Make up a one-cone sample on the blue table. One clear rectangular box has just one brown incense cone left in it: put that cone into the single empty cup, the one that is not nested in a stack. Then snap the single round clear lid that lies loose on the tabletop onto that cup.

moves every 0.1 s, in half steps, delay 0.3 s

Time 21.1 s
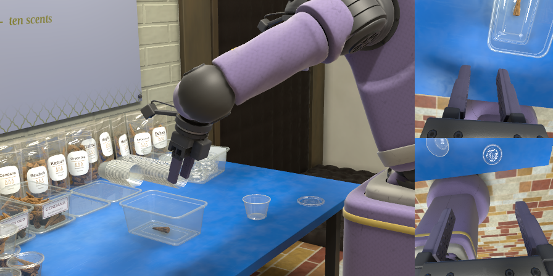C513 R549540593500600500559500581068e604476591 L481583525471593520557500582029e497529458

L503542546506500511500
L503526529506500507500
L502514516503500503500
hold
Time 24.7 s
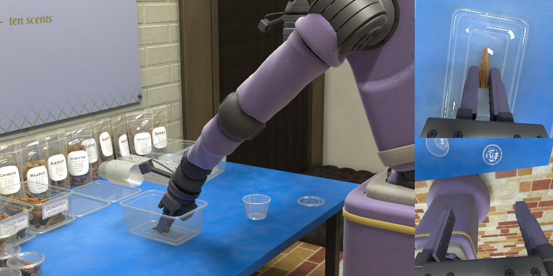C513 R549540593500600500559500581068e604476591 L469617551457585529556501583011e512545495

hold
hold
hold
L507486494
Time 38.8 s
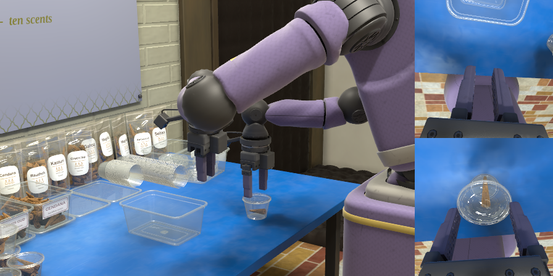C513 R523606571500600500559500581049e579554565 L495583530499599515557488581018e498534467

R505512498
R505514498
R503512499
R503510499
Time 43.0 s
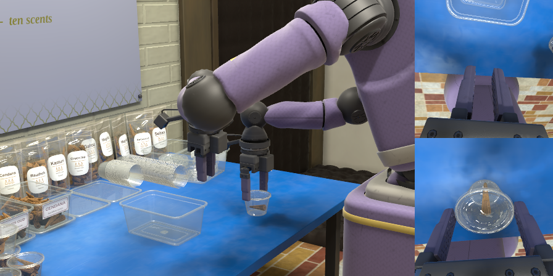C513 R522607571500600500559500581066e578555565 L495583530499599515557488581018e498534467

hold
R503504499500500500505
R503510499
R503510499
R500506500499500502510
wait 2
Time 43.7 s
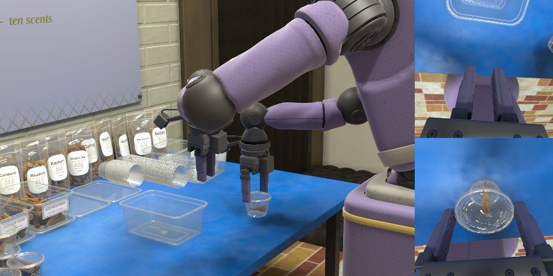C513 R522609571500600500559500581066e578555565 L495583530499599515557488581018e498534467

R503494499
R503488499
R503480499
R504470500
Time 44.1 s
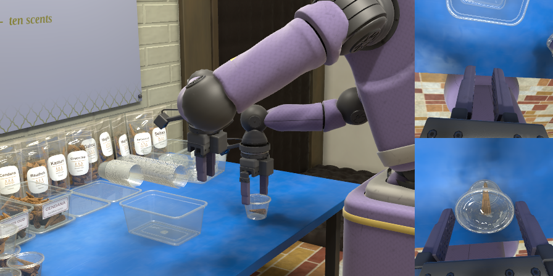C513 R522610571500600500559500581068e578555564 L495583530499599515557488581018e498534467

R510450502
R517432505
R534430511e523490529
R551434518e538490534
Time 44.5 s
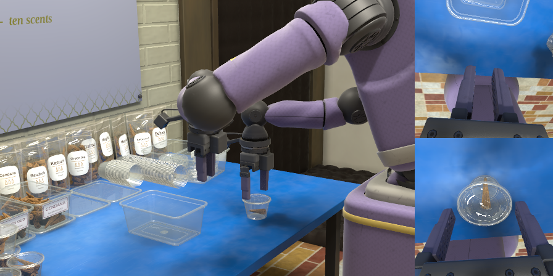C513 R523606571500600500559500581068e579555565 L495583530499599515557488581018e498534467

R560440522e544484541
R557448520e544476546
R544464515501500498500e531476536
R529478509e519482523
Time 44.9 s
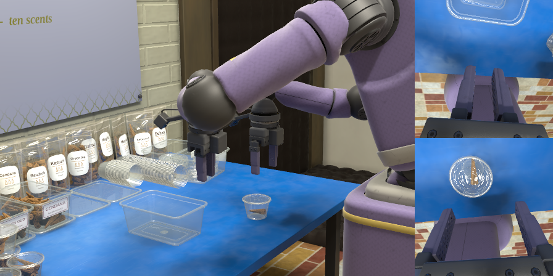C513 R530591574499600500559500581068e585553571 L495583530499599515557488581018e498534467

R516488504
hold
hold
R501498498
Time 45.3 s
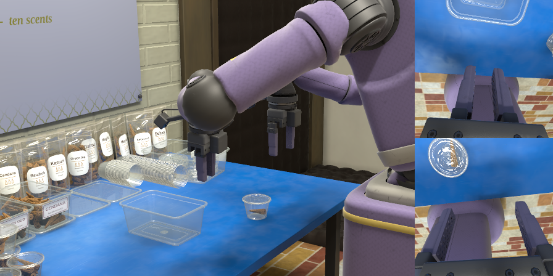C513 R539583577500600500559500581068e594549579 L495583530499599515557488581018e498534467

hold
hold
hold
hold
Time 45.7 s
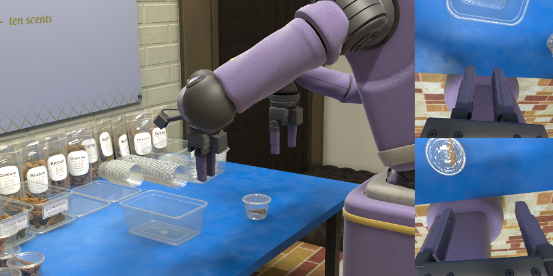C513 R539582578500600500559500581068e594548579 L495583530499599515557488581018e498534467

hold
hold
hold
hold
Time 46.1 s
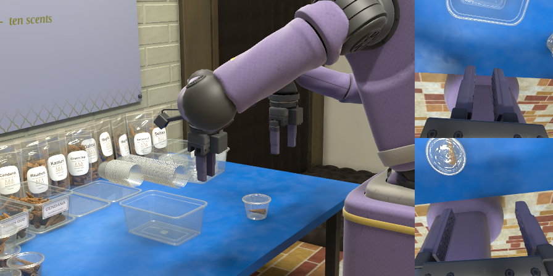C513 R539582577500600500559500581068e594548579 L495583530499599515557488581018e498534467

done
